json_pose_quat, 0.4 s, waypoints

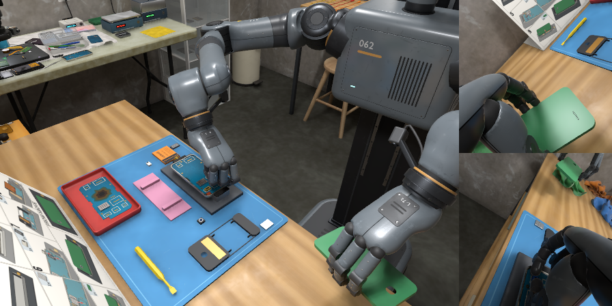R 524 -177 834, -1 -3 -100, 26 97 -3, 0, tips 17 36 108, 25 56 109, 6 44 69, -13 41 61. L 570 164 911, -1 1 -100, -94 34 1, 67, tips 17 -6 124, 27 -90 125, 6 -90 125, -16 -90 121. Camera 933 226 1355, -58 -54 -61, -67 74 -1
{"right": {"position": [0.524, -0.177, 0.834], "rotation": [0.005, -0.131, -0.991, 0.014], "gripper": 0.000, "thumb": [0.017, 0.036, 0.108], "index": [0.025, 0.056, 0.109], "middle": [0.006, 0.044, 0.069], "ring": [-0.013, 0.041, 0.061]}, "left": {"position": [0.570, 0.164, 0.911], "rotation": [0.001, 0.574, -0.819, -0.004], "gripper": 0.067, "thumb": [0.017, -0.006, 0.124], "index": [0.027, -0.090, 0.125], "middle": [0.006, -0.090, 0.125], "ring": [-0.016, -0.090, 0.121]}}

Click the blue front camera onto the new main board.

{"right": {"position": [0.524, -0.177, 0.844], "thumb": [0.018, 0.044, 0.103], "index": [0.024, 0.047, 0.104], "middle": [0.006, 0.044, 0.065], "ring": [-0.013, 0.042, 0.057]}, "left": {"gripper": 0.052, "thumb": [0.017, -0.019, 0.123], "index": [0.030, -0.083, 0.125], "middle": [0.005, -0.086, 0.125], "ring": [-0.019, -0.089, 0.121]}}
